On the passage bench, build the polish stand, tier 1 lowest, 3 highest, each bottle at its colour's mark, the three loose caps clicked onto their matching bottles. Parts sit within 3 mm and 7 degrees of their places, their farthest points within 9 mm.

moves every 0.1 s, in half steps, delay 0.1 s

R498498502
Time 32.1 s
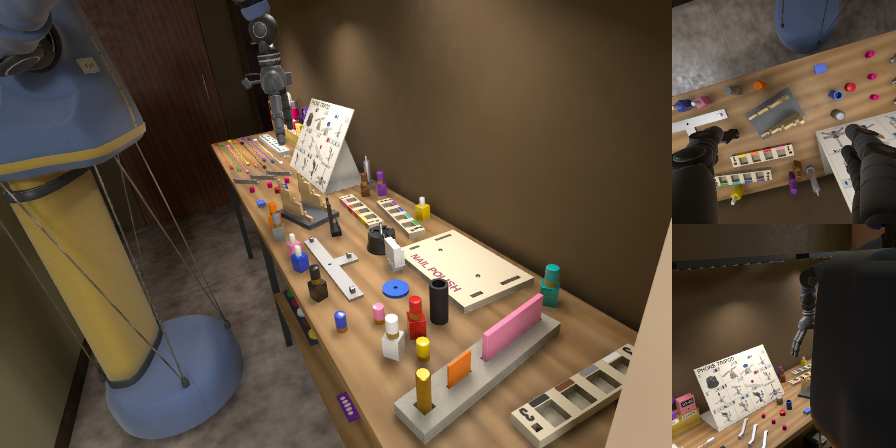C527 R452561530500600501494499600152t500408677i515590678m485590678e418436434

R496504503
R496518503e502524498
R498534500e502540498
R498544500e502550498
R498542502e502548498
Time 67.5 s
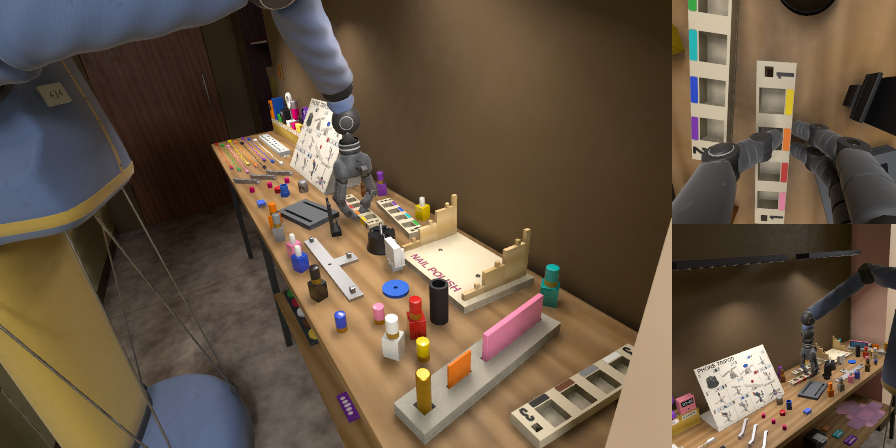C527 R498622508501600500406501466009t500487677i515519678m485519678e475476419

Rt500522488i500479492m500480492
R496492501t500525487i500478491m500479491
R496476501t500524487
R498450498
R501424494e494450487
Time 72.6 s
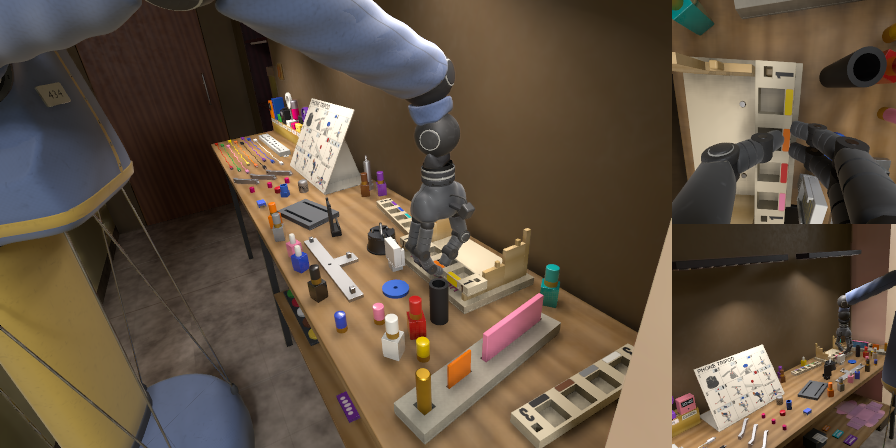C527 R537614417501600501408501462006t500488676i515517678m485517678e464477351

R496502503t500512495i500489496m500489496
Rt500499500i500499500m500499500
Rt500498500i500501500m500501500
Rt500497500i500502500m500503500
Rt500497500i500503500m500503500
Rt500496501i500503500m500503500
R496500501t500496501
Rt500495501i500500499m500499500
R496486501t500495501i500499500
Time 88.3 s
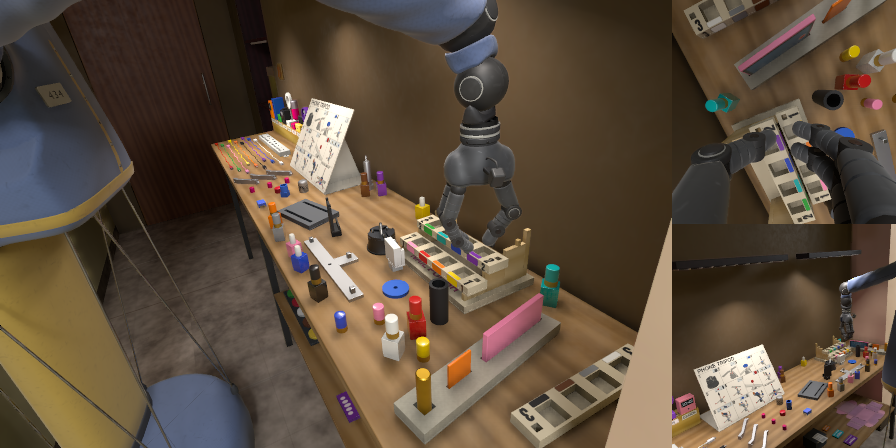C527 R552593391501600501403500524019t500478677i515520678m485520678e460468344

R528496363498574500500
R530498363498572500500
R529502367498570498500e498534486
R525522380498562498500e503544495
R522542398498552498500e512552510
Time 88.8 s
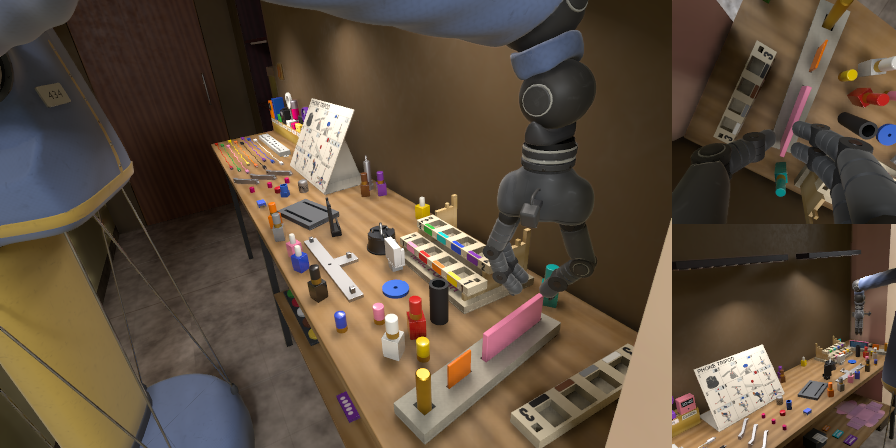C527 R560595356500600500436500577019t500478677i515520678m485520678e457476336

R516568428498542498500e518564519
R509580458498532498500e517574517
R501570484500520498500e511564518
R497550496500512498500
R498520502
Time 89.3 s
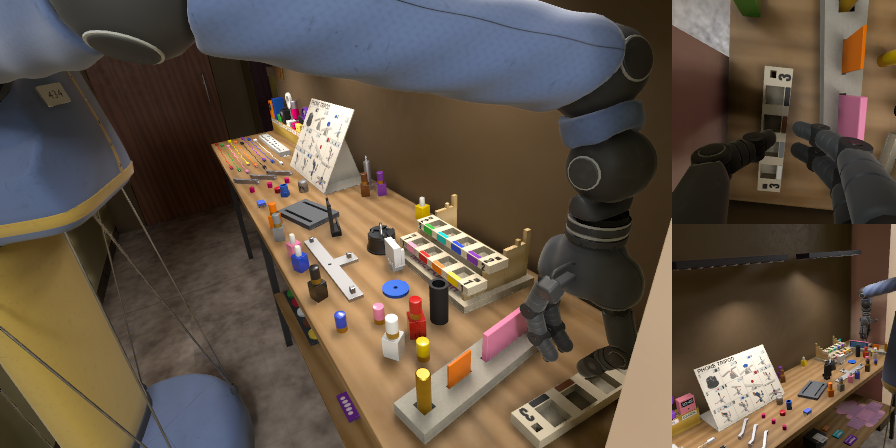C527 R563612344499600500458499591019t500478677i515520678m485520678e459488338

hold
hold
hold
hold
hold
R496496503
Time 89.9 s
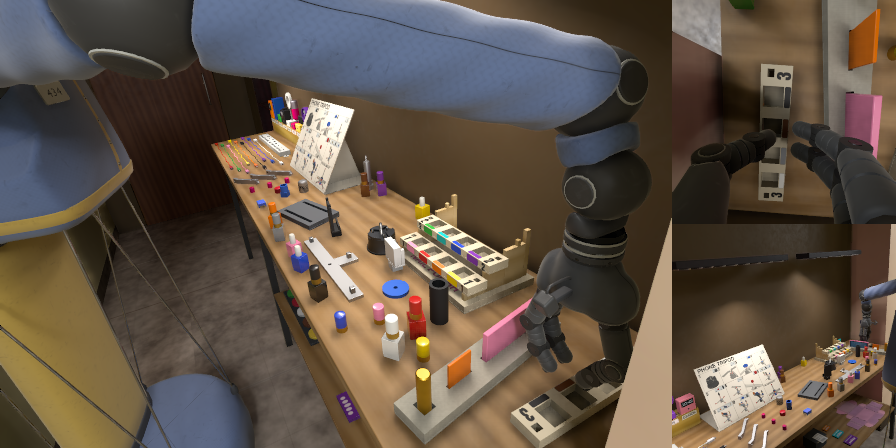C527 R563614345500600500459500591019t500478677i515520678m485520678e458489338

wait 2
R496496503
hold
R496496503
R494502501
R494510501498500502500
R494522499
R496532503
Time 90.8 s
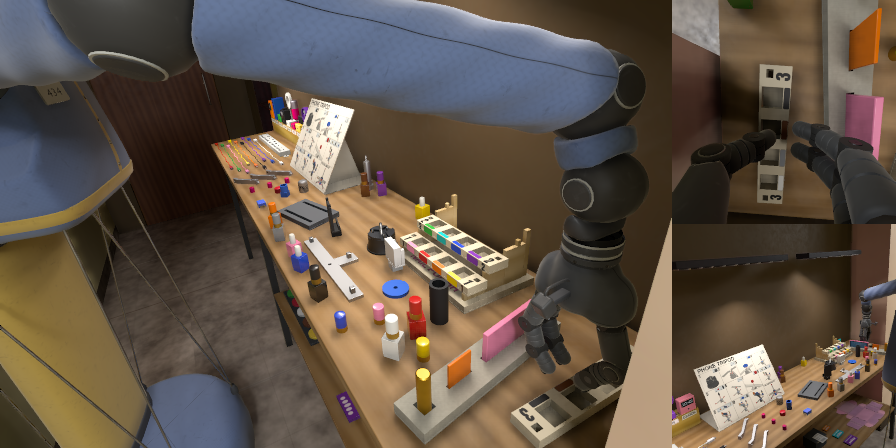C527 R563617345499600500459500591019t500478677i515520678m485520678e459491339

R494534499t500505500i500495500m500495500
R494526501
R496512501t500505500i500495500m500495500
Rt500505500i500495500m500495500
Ri500499500m500501500
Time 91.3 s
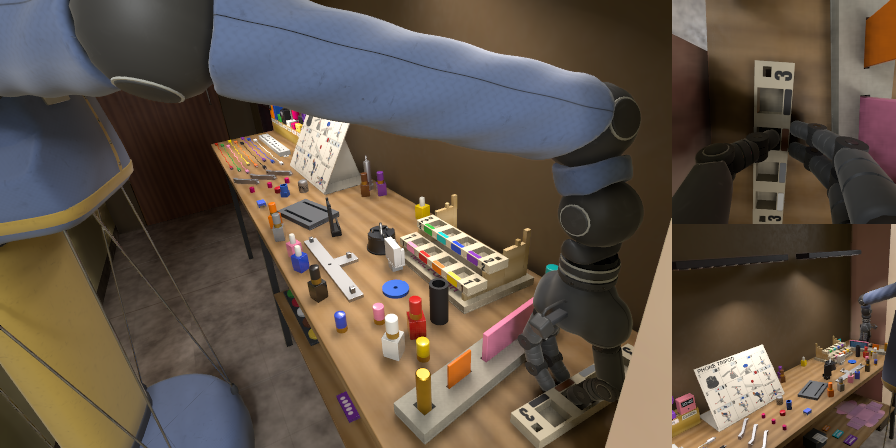C527 R562622345499600499459500591010t500483676i515516678m485516678e460495340

Rt500501500i500499500m500499500
Rt500509496i500491497m500491497
Rt500519491i500483493m500483493
Rt500526486i500477489m500478490
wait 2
R496488503
